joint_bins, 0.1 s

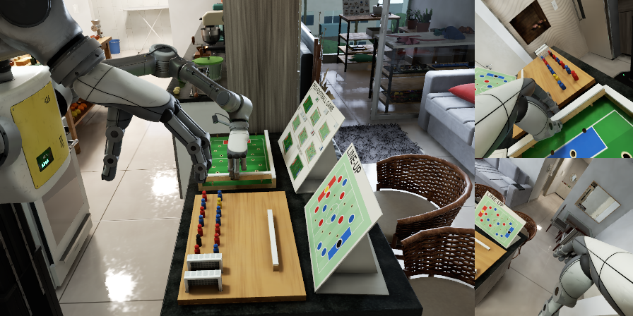R joints 11 117 16 113 106 -70 32, 519 -474 483, 0 0 -100, 100 0 0, 104, tips 9 -10 133, 25 112 135, 7 113 135, -11 113 131. L joints 68 67 -79 99 121 -52 -62, 597 258 62, -2 0 -100, 3 100 0, 9, tips 17 -38 134, 24 -64 136, 7 -63 135, -11 -43 71. Torso joints 920. Base. Camera 642 -943 730, -2 89 -45, 100 0 -5

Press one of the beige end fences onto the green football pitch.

128 128 128 128 128 128 128 255 128 128 128 128 128 128 128 128 128 128 128 128 127 127 128 127 127 129 128 0 128 128 128 128 128 128 128 128 128 128 128 128 128 128 128 128
